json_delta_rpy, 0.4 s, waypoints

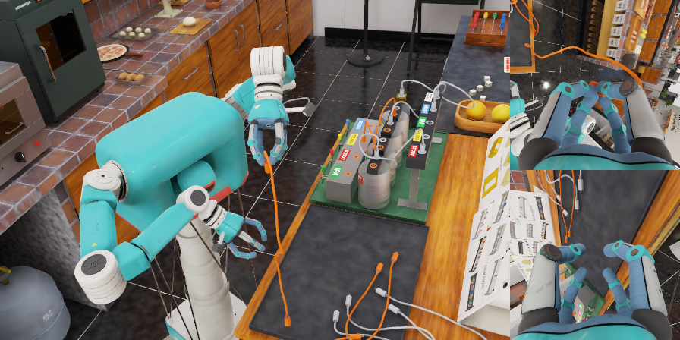R 425 -69 167, 59 41 -70, -81 31 -50, 37, tips 0 -25 123, 24 0 123, 0 25 123, -25 0 123. L 543 -103 517, 45 -57 -69, 84 1 54, 1, tips 0 12 121, 5 0 118, 0 -3 117, -14 0 123. Base. Camera 1184 -695 1138, -61 53 -59, 71 70 -11

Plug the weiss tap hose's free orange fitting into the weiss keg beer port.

{"right": {"position": {"x": -0.1, "y": 0.0, "z": 0.1}, "thumb": {"thumb_x": 0.0, "thumb_y": -0.2, "thumb_z": -0.1}, "index": {"index_x": 0.2, "index_y": 0.0, "index_z": 0.1}, "middle": {"middle_x": 0.0, "middle_y": -0.3, "middle_z": -0.1}, "ring": {"ring_x": 0.1, "ring_y": 0.0, "ring_z": 0.0}}, "left": {"position": {"x": 0.1, "y": -0.1, "z": 6.9}, "rotation": {"roll": -0.1, "pitch": -0.1, "yaw": 0.1}, "grip": 0.00, "thumb": {"thumb_x": 0.0, "thumb_y": -23.0, "thumb_z": -16.0}, "index": {"index_x": -26.0, "index_y": 0.0, "index_z": -22.0}, "middle": {"middle_x": 0.0, "middle_y": 23.0, "middle_z": -21.0}, "ring": {"ring_x": 37.0, "ring_y": 0.0, "ring_z": -31.0}}}
